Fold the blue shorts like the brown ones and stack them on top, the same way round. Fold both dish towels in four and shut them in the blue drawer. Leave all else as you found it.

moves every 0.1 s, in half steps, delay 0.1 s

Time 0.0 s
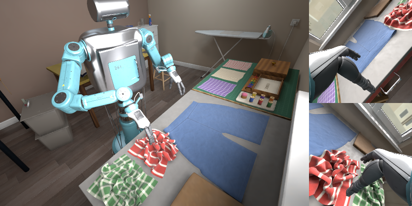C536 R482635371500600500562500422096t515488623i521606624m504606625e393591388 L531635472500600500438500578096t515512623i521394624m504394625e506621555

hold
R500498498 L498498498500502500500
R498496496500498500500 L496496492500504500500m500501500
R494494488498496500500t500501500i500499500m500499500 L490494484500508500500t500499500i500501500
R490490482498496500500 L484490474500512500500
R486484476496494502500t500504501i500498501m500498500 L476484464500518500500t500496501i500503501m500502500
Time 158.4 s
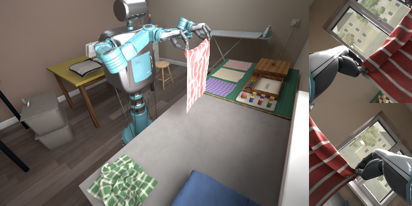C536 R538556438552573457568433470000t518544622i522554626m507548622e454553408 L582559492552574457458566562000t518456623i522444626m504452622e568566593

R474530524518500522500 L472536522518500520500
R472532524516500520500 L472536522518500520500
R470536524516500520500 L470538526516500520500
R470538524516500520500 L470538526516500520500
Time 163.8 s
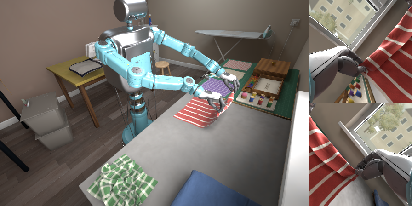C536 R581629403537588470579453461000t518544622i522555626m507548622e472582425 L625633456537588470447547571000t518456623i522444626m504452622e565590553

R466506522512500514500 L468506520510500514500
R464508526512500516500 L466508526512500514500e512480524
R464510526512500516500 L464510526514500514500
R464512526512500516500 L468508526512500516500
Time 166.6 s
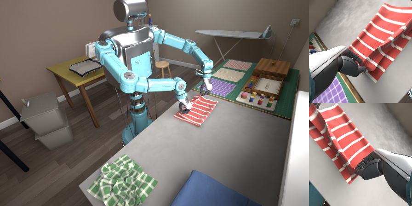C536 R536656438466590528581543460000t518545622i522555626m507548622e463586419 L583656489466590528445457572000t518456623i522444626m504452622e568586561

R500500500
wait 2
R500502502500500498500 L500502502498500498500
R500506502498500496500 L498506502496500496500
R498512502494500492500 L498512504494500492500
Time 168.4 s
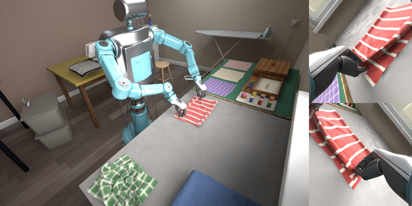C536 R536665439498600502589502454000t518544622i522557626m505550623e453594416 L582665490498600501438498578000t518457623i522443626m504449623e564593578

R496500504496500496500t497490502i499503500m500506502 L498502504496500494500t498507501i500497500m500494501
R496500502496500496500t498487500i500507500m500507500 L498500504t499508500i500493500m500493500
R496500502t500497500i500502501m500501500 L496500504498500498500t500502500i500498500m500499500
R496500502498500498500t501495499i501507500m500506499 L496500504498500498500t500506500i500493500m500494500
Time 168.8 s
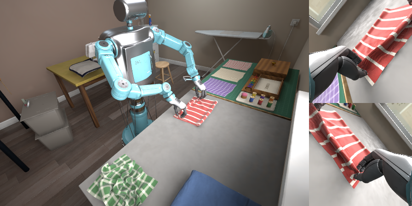C536 R535665440501600499589498454017t514530625i521561625m504563626e451595416 L581665491502600499438502578015t515468624i521439625m504437626e563594580

R496500502t501501500i500503500m500502500 L496500504t501502500i500498500m500499500
R494500502498500498500t501495500i500507500m500507500 L496500504498500498500t500507500i500493500m500493500
R494500502t500498500i500502500m500502500 L496500506t500502500i500498500m500499500
R492498504498500498500t500493500i500507500m500507500 L496498508498500498500t500507500i500493500m500493500
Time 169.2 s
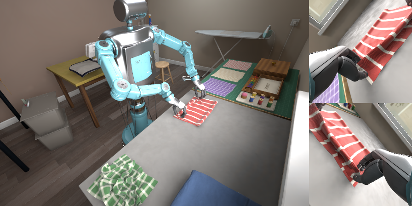C536 R534665440503600498589496454025t515527624i521567625m504567625e450596416 L580665492503600497438504578024t515472624i521434625m504433626e563594582

R490494504t500498500i500502500m500501500 L494494510t500502500i500498500m500499500
R486482508498500496500t500493500i500507500m500506500 L490482512498500498500t500507500i500493500m500493500
R484468510t500498500i500502500m500501500 L488468514498500496500t500502500i500498500m500499500
R488462506t500493500i500507500m500507500 L492462512t500507500i500493500m500493500e506478518
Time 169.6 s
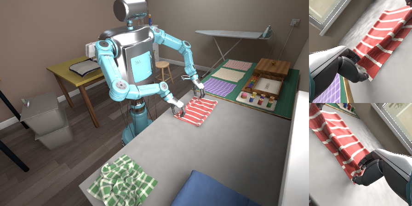C536 R532663441505600496589494454035t515522624i521572625m504572625e448596415 L579663494504600496438506578034t515477624i521428625m504429626e562594585

R494460502t500498500i500501500m500502500 L496460506t500502500i500499500m500498500
R498460502t501494500i500506500m500506500e504478488 L498460502t500507500i500494500m500494500
R500458502t501498500i500501500m500501500e504476488 L498458500t500502500i500499500m500499500
R500456500t500495500i500505500m500505500e504478490 L500456500t501505500i500495500m500495500
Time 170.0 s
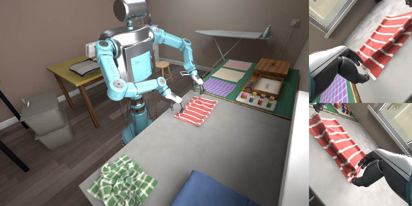C536 R530655442505600496589493454045t515517624i521577625m504577625e447592412 L578655495506600495438507578044t515482624i521424625m504423626e563589588

R500456500t500498500i500501500m500502500e502480492 L500456500t501502500i500499500m500498500
R500464500t500497500i500504500m500504500e502482492 L500464500t500504500i500496500m500496500
R500470500t500498500i500502500e502484494 L500470500
R500478500 L500478500t500502500
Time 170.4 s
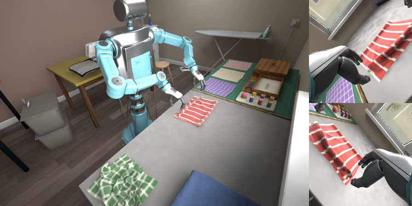C536 R530646442505600496589493454052t515513624i521580625m504581626e448588410 L578646495506600495438507578052t515487624i521420625m504420626e565586589

R500486500 L500486500
R500494500
L500498498
hold
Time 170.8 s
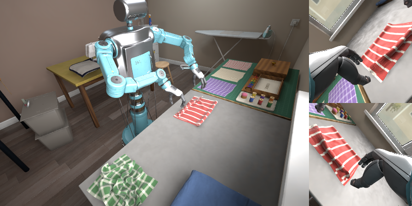C536 R530643442505600496589494454055t515512624i521582625m504582625e448586410 L578643496506600495438507578055t515488624i521418625m504418626e565584589

hold
R502502502 L500502498
R508504504500502500500 L500504494500498500500
R514508506500504500500 L498508490500498502500
R520512508500504500500m500499500 L498512486502496502500t500499500i500501500m500501500
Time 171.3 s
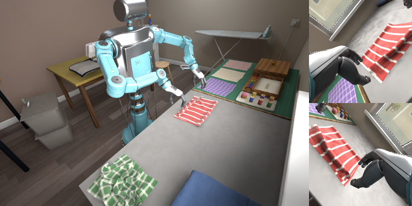C536 R530643442505600496588494454055t515512624i521582625m504582625e449587410 L578643495506600495438507578055t515488624i521418625m504418626e565585589

R524516510502504502500 L496518480502496502500
R528520512502504502500t500501500i500499500 L496522476502494502500
R528524512502506502500m500499500 L498524478502494502500i500501500
R526526510502506502500 L500526480502494504500t500499500
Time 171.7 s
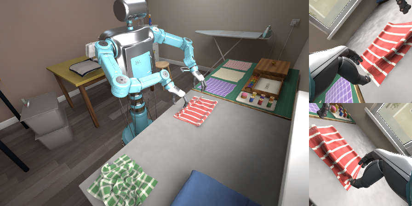C536 R535646445504600497587495451055t515512624i521582625m504582626e454589414 L577646491504600497435505576054t515488624i521419625m504419626e565588583

R524526508502506502500t500505500i500497500m500498500 L500526480502494504500i500501500m500501500
R524526506502506502500t500501500i500499500m500499500 L500526482502494502500
R520528502502508502500t500505500i500497500m500498500 L502528484502494502500t500495500i500503500m500502499
R516530500502508502500t500499500i500499500m500499500e518508516 L504530488502494502500t500499500i500501500m500501500
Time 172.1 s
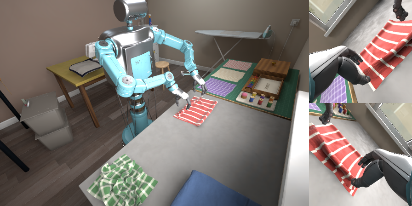C536 R541652446502600498585497447050t515515624i521579625m504580626e459592419 L577652487502600499432502573053t515487624i521419625m504419626e565591578

R512530498502506502500i500500499e514506514 L506530490502494502500m500501500
R510530496i500501500 L506532492500496502500
R508532494t500499500 L506532492
R506534494500500500500 L506532494e496508488
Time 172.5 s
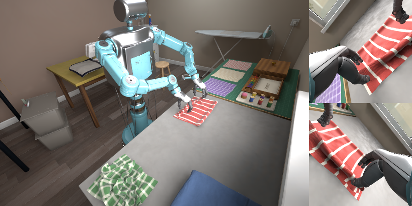C536 R544658446500600500582499443050t515514624i521579625m504579626e462594422 L578659484500600500429500570050t515485624i521421625m504420625e564595574

R508526494 L508526494
R510516492 L510518492
R508510492 L508510494
R506506494 L506504494
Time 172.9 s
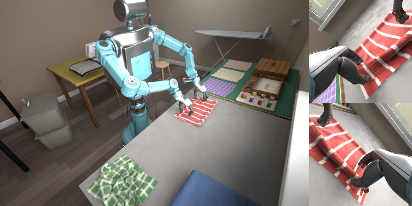C536 R545664445500600500582500443050t515514624i521580625m504579626e463596424 L580664483500600500429500570050t515486624i521421625m504421625e563596571

hold
hold
hold
hold
hold
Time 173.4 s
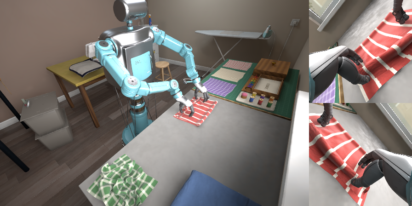C536 R546665444500600500582499443050t515514624i521580625m504579626e463597425 L580665482500600500429500570050t515486624i521421625m504421625e563596571

R500502500 L500502500
R500504500 L500504500
R500506500 L500506500
R500506500 L500506500
R500506500 L500506500
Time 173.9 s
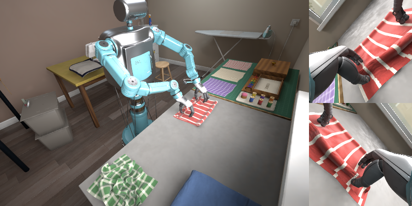C536 R546666444500600500582499443050t515514624i521580625m504579626e463597425 L580666482500600500429500570050t515486624i521421625m504421625e563597570

R500506500 L500506500
hold
R500506500 L500506500
hold
Rt501501500
Lt500499500
Rm500501500 Lm500499500
hold
Rt501499500i500502500m500503500 L500506502t500501500i500498500m500497500
R498506502 L498506502t500502500m500497500
Rt501496500i500503500m501505500 L498506504t500504500i500495500m500494500
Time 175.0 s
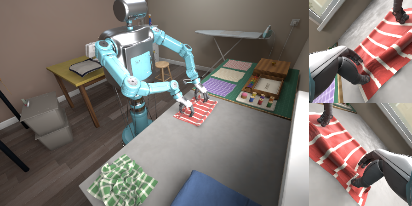C536 R546666444500600500582500443051t515514624i521580625m504580625e463597425 L580666482500600499429501570050t515486624i521420625m504421625e562597570

R496506504 L496506504t500505500
R496506504t501493501i500504500m501506500 L496506506t500507500i500494500m500493500
R494506504t501492501i500503500 L496506506t500508500i500495500
R494506504t501489500i500504500m500506500 L496506506t501510500i500494500m500494500
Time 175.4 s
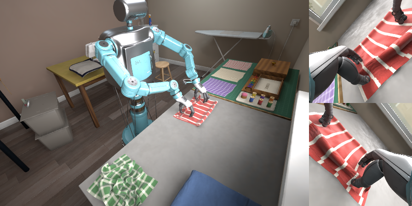C536 R546666444500600500582499443055t515514624i521583625m505584625e463597425 L580666483500600499429501570056t515487624i521416625m504415625e562597571

R494508504t501490500m499502500 Lt501510500i500495500m500495501
R494508504t501489499i500503500m499502500 L496506504t501511500i500495500m500494501
R494506502m499500500 L496506506
R494506502500500502500t501490499i500504500m500502500 L496508506t501510499m500494500
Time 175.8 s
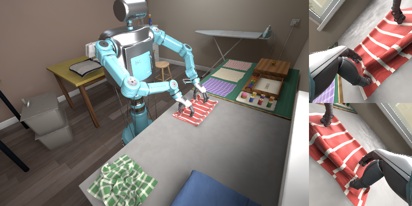C536 R545666445500600500582500443066t515507625i521587625m504588625e462597425 L579666483500600499429501570069t515494624i521410625m504410625e562597571

R494506504t500492499i500503500m500502500 L496506506i500501500
R494506504t500492499i500504500m500504500 L496506506t500508499i500499500m500494500
R494506502t500496500i500504500 L496506504
R494506502t500496500i500505500m500505501 L496506504t500505500i500497500m500494500
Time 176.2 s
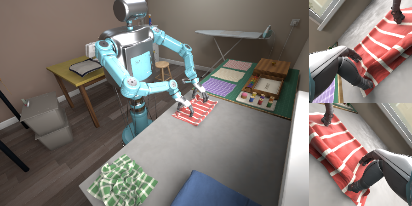C536 R544666445500600500582500443079t516497624i521590626m504591625e462598425 L578666484500600499429501570081t516503624i521409625m504406625e562597572

R494508502t499498500i500505500 L496506504t500503500
Rt499498500i500506499m500505500 L496506504t500503500i500497500m500494500
R494508502t499499500m500505500 L496506504t500501500
R494506502t499498500i500502500m500507500 L498506504t500502500i500496500m500494500
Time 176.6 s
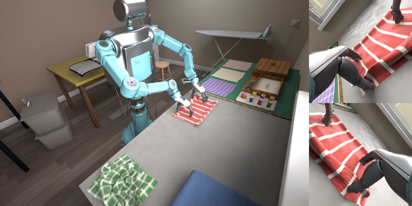C536 R544666446500600499582499443086t516494624i521596626m504595625e462598425 L578666485500600499429501570088t515507624i521405625m504402625e562597573

R494506502 L498508504t500501500
Rt499499500 Li500498500m500496501
Rt500501500i500499500 L498506502t500499501
Rt500503501m500501500 Lt500498501m500498501
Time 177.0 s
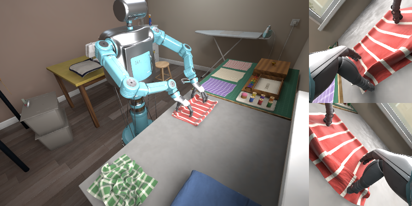C536 R543666447500600499582499443091t515492624i521598625m504599625e461598425 L577666485501600499429501570093t515509624i521402625m504399625e562598574

Rt500510502i500495501m500497501 Lt500496501i500501500
Rt500516502i500491501m500494500 Lt500488502i500507501m500503500
Rt500517502 Lt500477502i499514501m500508500
R498504498i500494501 L500502500t501468501i499520501m500512500
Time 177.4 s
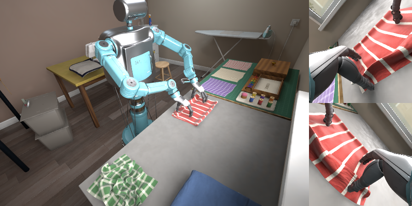C536 R543666447500600499582500443083t515498625i521594626m504598625e461598425 L577666485501600499429501570089t515505625i521403626m504399625e562598574

R498496498500502500500t501508500i500496500m500496500 L500496502t501475500i499515501
R498488498500504500500t501502500i500499500 L500490502t501488499i500507500
R498482502500504500500t500499499i500501499m500499500 L498482502t500501499i500499500m500501500
R498480504500504500500t500494499i500505499m500502500 L496480504t499513500i501491500m500497500
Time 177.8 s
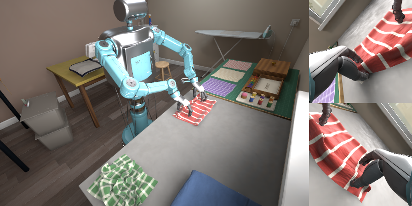C536 R542665447500600500582500442065t515510626i521587626m504592625e461598424 L577665486500600500429500570046t516477626i520421627m504410625e562597574

R496486506t500493499m500501500 L492486504t499507499i501500499m500508500
R496494508500502500500t500493499 L492496504t499511499i501497499m500505500
R494502510t500500499i500499500m500498500 L490500504t500508499i500497499m500502500
R492502512t500512500i500491500m500495500 L488502504t500510499i500492499m500495500
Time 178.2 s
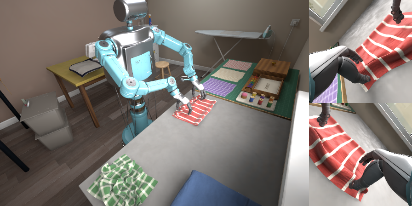C536 R542662448500600500580500440075t515503625i521592625m504593625e461597424 L576662486500600499429500570055t515487625i521418626m504415625e563596575

R492502512t500504500i500495500 L488504502t500504500i500497500m500498500
R494504508t500506500i500496500 L488504502
R496506506t501516499i500490500m500492500 L492504502t500499500i500501500m500501500
R500506504t500501500i500498500m500495500 L498504500t501488500i500507500m500503500
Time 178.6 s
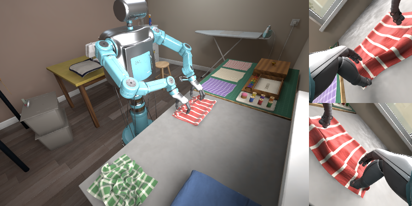C536 R540662450500600500580500440064t515509625i521586625m504589625e461598424 L573662487500600499429500570067t515494625i521412626m504412625e562597576

R502506500t500501500i500497500m500495500 L502508498t500499500i500501500m500502500
R504510496t499495500m500497500 L504510496t500497500i500504500m500505500
R506512494t500499500i500498500m500497500 L506510494t500499500i500504500m500505500
R508510492 L508510492i500504500m500505500
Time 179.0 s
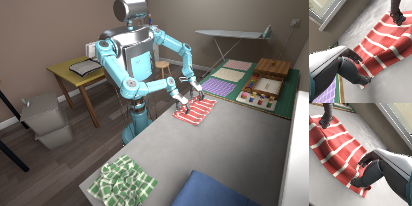C536 R540664450500600500580500440054t515513625i521582626m504583625e461599425 L573664487500600500429500570060t515490625i521415626m504415625e562597576

R508506492i500499500 L508508494t500499500i500501500m500501500
R506504496 L506506496t500488499i500508499m500505499
R504504498 Lt501478496i499514498m500508498
L502502498t501475495i499517497m500510498
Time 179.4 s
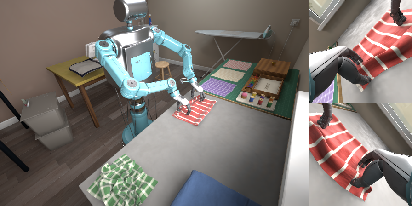C536 R542665449500600500580500440053t515513625i521580626m504581625e461599426 L575665486500600500429500570052t515487625i521420626m504419625e562598574

Lt501485497i500511498m500508499
Lt500497500i500505500m500506500
Lt499504502i500500501m500504501
Lt499506502i500499501
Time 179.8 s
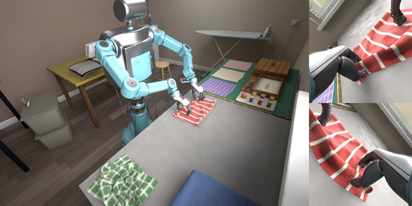C536 R542666449500600500580500440053t515513625i521580626m504581625e461599426 L575666485500600500429500570018t516465621i521436623m504430624e561598574

Lm500502501
hold
Rt500501499 Lt500503501i500499501
R500504500 L500504500
R500506500 L500506500
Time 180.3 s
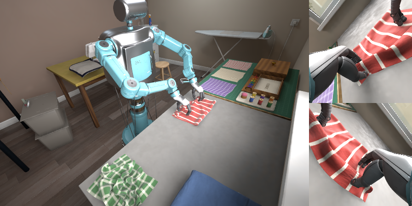C536 R542666449500600500580500440053t515513625i521580626m504581625e461599426 L575666485500600500429500570022t515471623i521435624m504432625e561598574

R500508500 L500508500m500501500
Rt500500501 Lt500501500
R500508500 L500510502502498500500
hold
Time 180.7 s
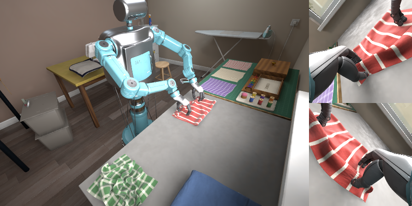C536 R542666449500600500580500440052t515513624i521580625m504580625e461600426 L575666485500600499429501570023t515473624i521435625m504433625e561598574

L498508502
hold
Lt500501501
Rm501500501
Ri500501500
hold
